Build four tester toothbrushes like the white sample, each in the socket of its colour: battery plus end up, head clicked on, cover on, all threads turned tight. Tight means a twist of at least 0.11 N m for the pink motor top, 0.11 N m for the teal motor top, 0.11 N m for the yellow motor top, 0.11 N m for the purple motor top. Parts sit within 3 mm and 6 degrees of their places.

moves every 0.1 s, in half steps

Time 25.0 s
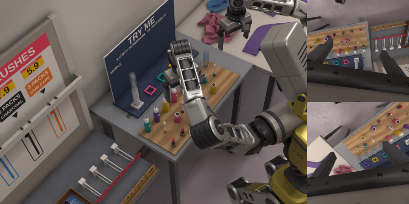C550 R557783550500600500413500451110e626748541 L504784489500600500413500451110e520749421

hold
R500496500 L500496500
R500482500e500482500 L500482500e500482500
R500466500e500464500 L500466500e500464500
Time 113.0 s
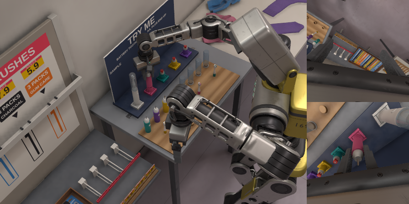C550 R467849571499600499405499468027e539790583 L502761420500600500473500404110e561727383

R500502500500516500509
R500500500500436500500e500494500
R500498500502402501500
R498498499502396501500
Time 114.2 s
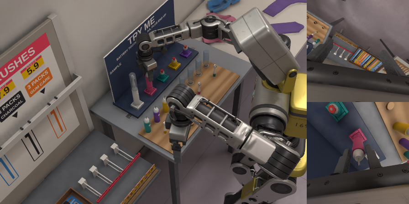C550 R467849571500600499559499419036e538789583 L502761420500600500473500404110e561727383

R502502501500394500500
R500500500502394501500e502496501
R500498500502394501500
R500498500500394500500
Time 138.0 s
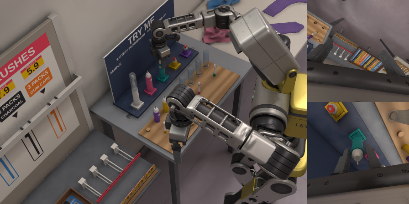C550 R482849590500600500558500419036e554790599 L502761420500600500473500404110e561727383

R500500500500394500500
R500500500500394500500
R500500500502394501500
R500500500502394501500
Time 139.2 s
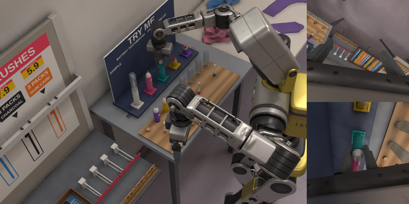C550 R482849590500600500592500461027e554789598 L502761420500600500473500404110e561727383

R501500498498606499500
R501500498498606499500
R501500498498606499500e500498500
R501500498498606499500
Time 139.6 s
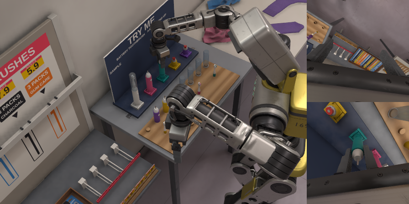C550 R482849590500600500535500406027e554789598 L502761420500600500473500404110e561727383

R501500498498606499500
R500500500500606500500
R500500500500604500500e500498500
R500500497497604500500
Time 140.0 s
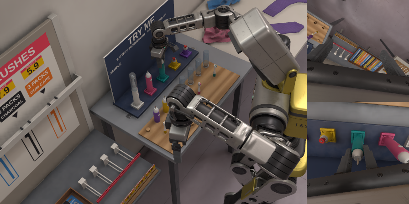C550 R482849590500600501457501410027e554790598 L502761420500600500473500404110e561727383

R500500497497606500500
R500500497500606500500
R498500499500606500500e503498500
R500500500499606502500
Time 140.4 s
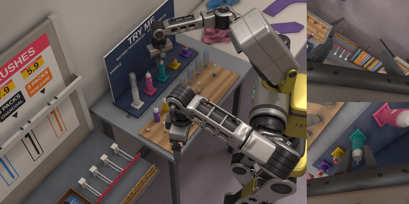C550 R482849590500600501405501469027e554790598 L502761420500600500473500404110e561727383

R500500500499606502500
R498500499499606502500
R498500499499606502500e497500500
R498500499499606502500
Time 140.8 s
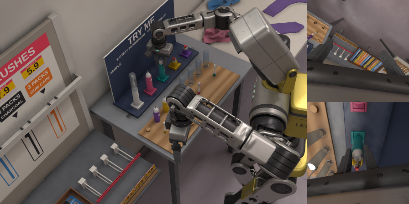C550 R482849590500600500412500547027e554791598 L502761420500600500473500404110e561727383

R500500500499606502500
R500500500500598500500
R500500500500560500500
R498500499500522500500
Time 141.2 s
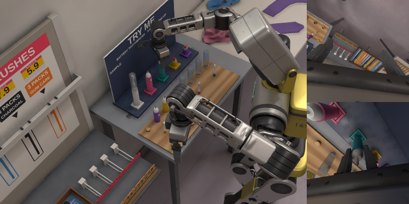C550 R482849590500600500459500591027e554791598 L502761420500600500473500404110e561727383

hold
hold
R501500498499454502510e505494504
R501500498499410502509
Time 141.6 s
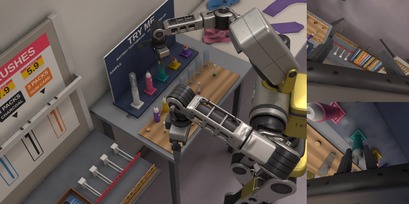C550 R482849590500600500449500586035e554791598 L502761420500600500473500404110e561727383

R500500500500396500500
R499500502498394499500
R500500500498394499500e500492500
R500500500500394500500
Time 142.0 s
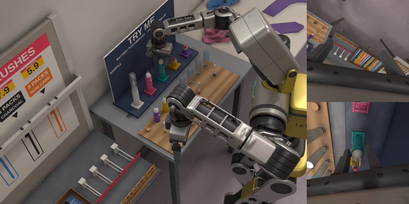C550 R482849590500600499403500523036e554790598 L502761420500600500473500404110e561727383

R502500501502394501500
R502502501500394500500
R500500500500394500500
R498498499500394500500e500492500
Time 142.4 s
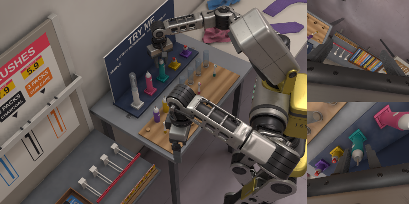C550 R482849590500600500416500445036e554791598 L502761420500600500473500404110e561727383

R500500500500394500500
R499500502500396500500
R500500500500396500500
R500500500500394500500
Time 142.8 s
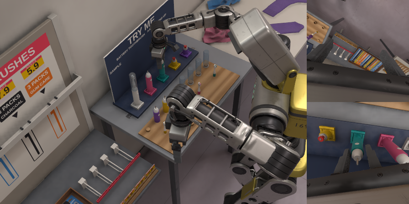C550 R482849590500600500482500402036e554790598 L502761420500600500473500404110e561727383

R500500500500394500500e500494500
R500500500500394500500
R500500500500394500500
R500500500500394500500
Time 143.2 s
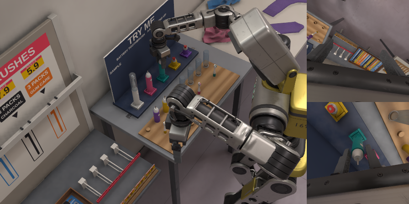C550 R482849590500600500559500419036e554790598 L502761420500600500473500404110e561727383

R500500500500394500500e500496500
R500502500500394500500
R500500500500394500500
R500500500500396500500
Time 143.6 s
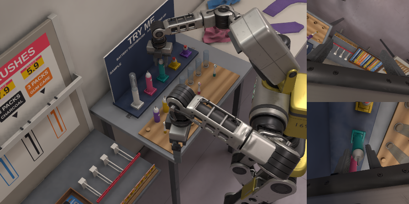C550 R482849590500600500599500487036e554789598 L502761420500600500473500404110e561727383

R500500500500396500500e500496500
R500500500500408500488
R500498500499484502500
R500500500500564500500
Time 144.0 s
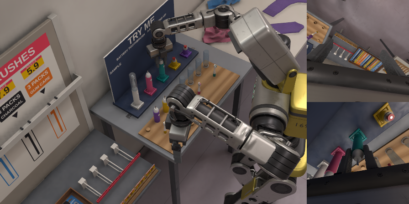C550 R482849590500600500593500537027e554789598 L502761420500600500473500404110e561727383

R500500500500598500500e502494501
R500500497500606500496
R501500498500606500500
R500500500500606500500
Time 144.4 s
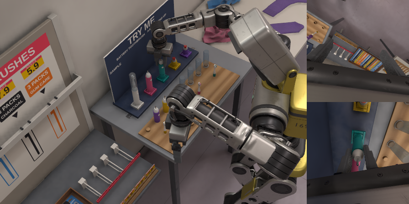C550 R482849590500600500592500461027e554789599 L502761420500600500473500404110e561727383

R500500500498606499500
R500500500498606499500
R501500498500606500500e500498500
R501500498500606500500
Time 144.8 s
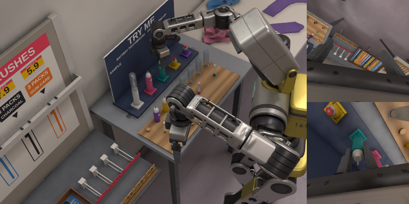C550 R482849590500600501535501406027e554790598 L502761420500600500473500404110e561727383

R501500498497606500500
R500500497497606500500e500502500
R498500499498606499500
R498500499498606499500
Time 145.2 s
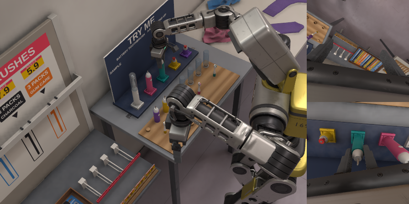C550 R482849590500600500457500410027e554790598 L502761420500600500473500404110e561727383

R501500498499606502500e500496503
R501500498499604502500
R498500499499606502500
R498500499500606500500
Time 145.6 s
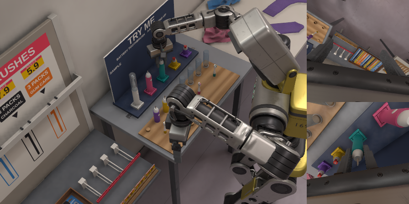C550 R482849590500600500405500469027e554790598 L502761420500600500473500404110e561727383

R498500499499606502500
R498500499499606502500e502498501
R500500500499606502500
R500500500499606502500
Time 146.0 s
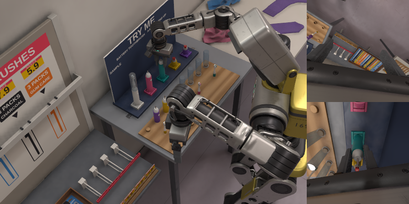C550 R482850590500600500412500547027e554790598 L502761420500600500473500404110e561727383

R500500500500606500500
R498500499500590500510
R498500499500516500509e500494500
R500500500500438500500
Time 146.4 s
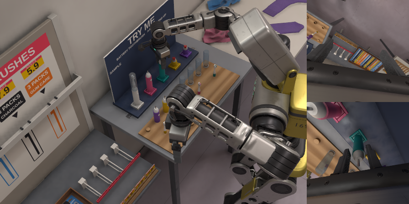C550 R482850590500600500447500585036e554791598 L502761420500600500473500404110e561727383

R502500501499402502500
R502500501499396502500
R500500500500396500500
R500500500501396498500e498492499
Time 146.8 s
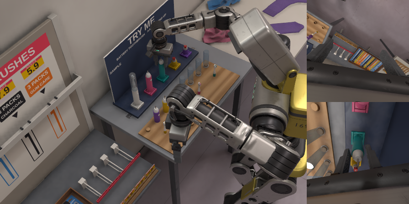C550 R482849590500600500403500524036e554791598 L502761420500600500473500404110e561727383

R500500500500396500500
R499500502500396500500
R500502500500396500500
R500500500500394500500
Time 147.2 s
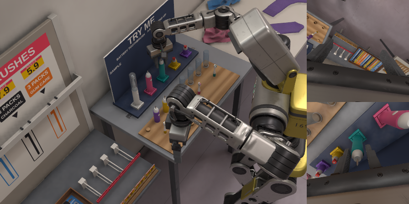C550 R482850590500600500415500447036e554790598 L502761420500600500473500404110e561727383

R500500500500394500500e500494500
R500500500500396500500
R500500500500396500500
R500500500500396500500
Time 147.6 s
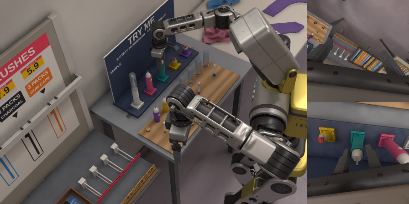C550 R482850590500600500479500402036e554790598 L502761420500600500473500404110e561727383

R500500500500396500500
R500500500500396500500e500496500
R500500500500396500500
R500500500500396500500
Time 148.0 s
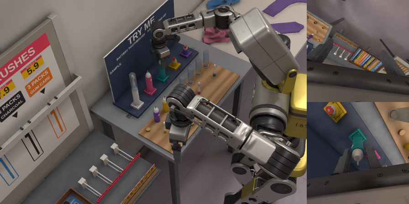C550 R482849590500600500555500417036e554790598 L502761420500600500473500404110e561727383

R500500500500396500500e500496500
R500500500500396500500
R500500500500396500500
R500500500500402500500
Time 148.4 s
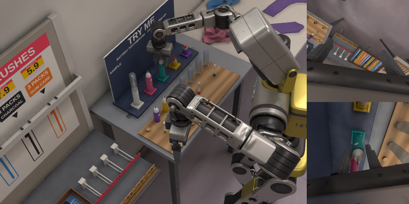C550 R482850590500600500598500481036e554790598 L502761420500600500473500404110e561727383

R500500500499440502500
R500500500500480500500
R500500500500496500500
R500500500500500500486
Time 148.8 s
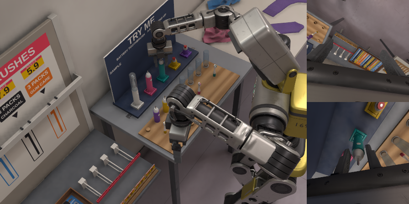C550 R482850590500600500600500509036e554790598 L502761420500600500473500404110e561727383

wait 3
R500500500500500500495
hold
hold
R500500500500544500500e502492501
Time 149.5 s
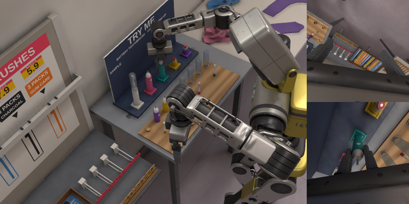C550 R482850590500600500600500508027e554790598 L502761420500600500473500404110e561727383

R500500500500590500500
R500500500500606500500
R500500500498606499500
R501500498498606499500
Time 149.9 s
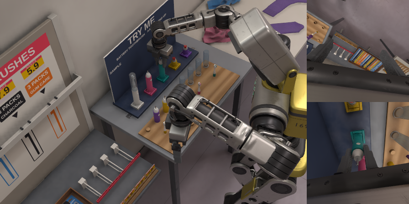C550 R482850590499600500579500439027e554790599 L502761420500600500473500404110e561727383

R501500498498606499500e500496500
R501500498498606499500
R501500498498606499500
R501500498498604499500
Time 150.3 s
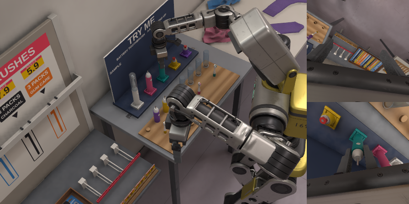C550 R482850590500600500510500401027e554790599 L502761420500600500473500404110e561727383

R500500497498604499500
R500500497498606499500e498496499
R500500497497600500500
R498500499499564502500
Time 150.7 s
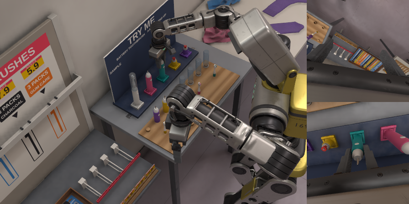C550 R482850590500600500438500421028e554790598 L502761420500600500473500404110e561727383

hold
R500500497500506500500
R500500497500502500504
hold
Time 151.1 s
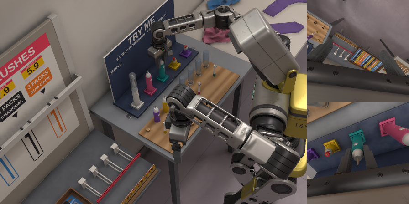C550 R482850590500600500430500428027e554790598 L502761420500600500473500404110e561727383

R500500500497502500516
hold
R500500500500500500500
hold
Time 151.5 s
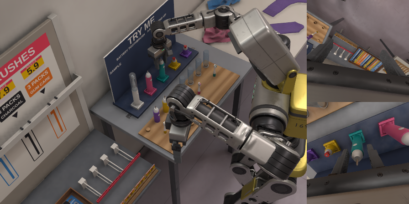C550 R482850590500600500430500429043e554790598 L502761420500600500473500404110e561727383

hold
hold
R505500494
R514498483500502500500
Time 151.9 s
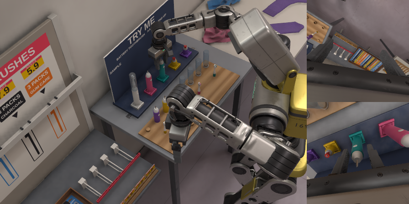C550 R483850589500600500430500429043e554790599 L502761420500600500473500404110e561727383

R523494467500506500500
R528490450500510500500
R526486427500514500500
R518480412500518500500
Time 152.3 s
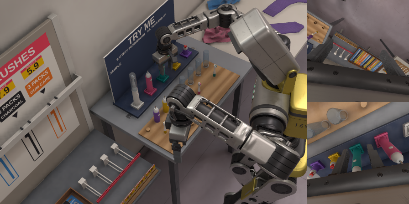C550 R489847576500600500424500435043e557790601 L502761420500600500473500404110e561727383

R508478403498520499500e473490482
R499478401498520499500e463490473
R491480401500520500500e457494465
R487486406500518500500e452496458
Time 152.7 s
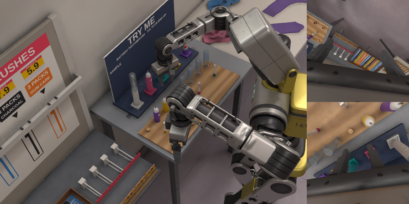C550 R488842554500600500415500447043e549788595 L502761420500600500473500404110e561727383

R486496419500514500500
R490508435498510499500
R493514459
R496518483500502500500
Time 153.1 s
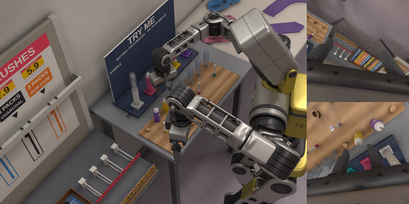C550 R486844542500600500412500453043e542789587 L502761420500600500473500404110e561727383

R498512496
hold
R500500500
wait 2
R500508500
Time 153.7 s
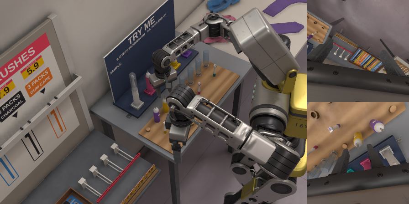C550 R486845542500600500412500453043e542790587 L502761420500600500473500404110e561727383

R500518500
R500534500
R500546500
R500552500
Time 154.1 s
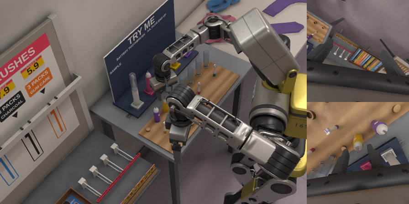C550 R486852541500600500412500453043e542793586 L502761420500600500473500404110e561727383

R500550500
R500538500
R500524500
hold
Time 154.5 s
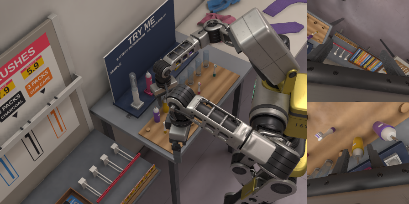C550 R486861541500600500412500453043e542798586 L502761420500600500473500404110e561727383

R500502500
R500500500499500502481
Re500492503
R500500500500500500500
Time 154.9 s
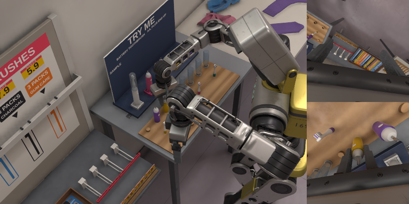C550 R486861541500600499412499453027e542797586 L502761420500600500473500404110e561727383

hold
hold
hold
R500490500
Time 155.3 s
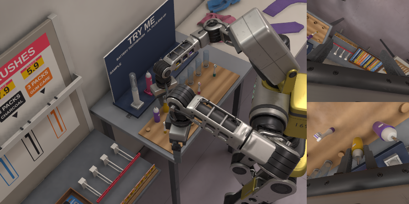C550 R486861541500600500412500453027e542797586 L502761420500600500473500404110e561727383

R500478500
R502460504500498500500
R502446513500490500500
R505450539500462500500
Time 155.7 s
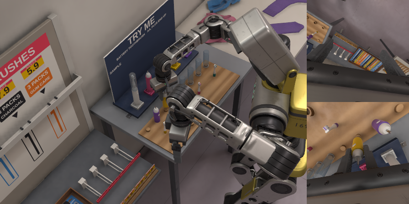C550 R486851544499600500416499447027e543793587 L502761420500600500473500404110e561727383

R512462566500432500500
R514472576500416500500
R512476574500408500500e538482536
R512480569501404498500e535482530
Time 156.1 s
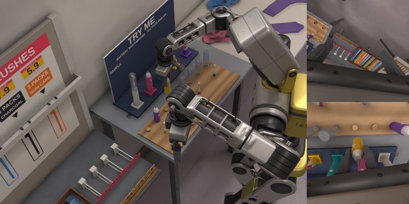C550 R489845560500600499465499406027e551789596 L502761420500600500473500404110e561727383

R512484566501402498500e533486526
R510486562500402500500e528492522
R510488559500404500500e525488520
R510488559502404501500
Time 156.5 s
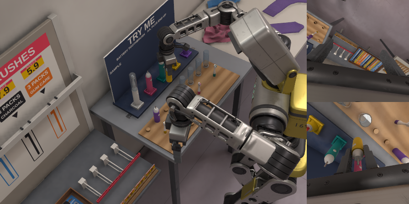C550 R491842574500600499537500407027e557786601 L502761420500600500473500404110e561727383

R510486559502404501500
R511490560500404500500
R510492559500402500500
R510492562502402501500
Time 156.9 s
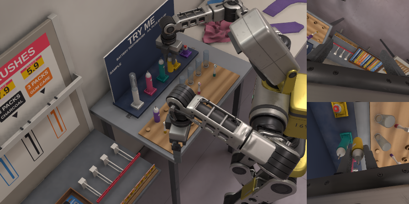C550 R493840587500600499590500457027e563786604 L502761420500600500473500404110e561727383

R511492563502404501500e524490513
R512494569500404500500e525490511
R512496571500404500500e516496509
R512504569502416501500e519498509
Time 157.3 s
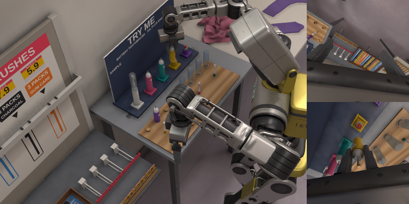C550 R496839602500600499596500527027e568784607 L502762420500600500473500404110e561727383

R510508562502434501500
R507514543503460500500
R504516520501480498500
R500510506500492500500
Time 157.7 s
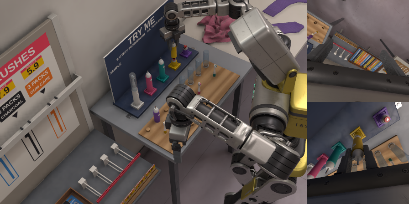C550 R498842610500600500586500551027e570785608 L502761420500600500473500404110e561727383

hold
hold
hold
R500516500
R500530500
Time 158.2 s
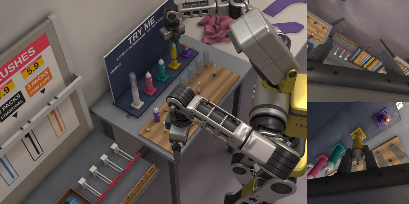C550 R497843610500600500586500551027e570786608 L502761420500600500473500404110e561727383

R500528500
R500518500
R500512500
R500508500
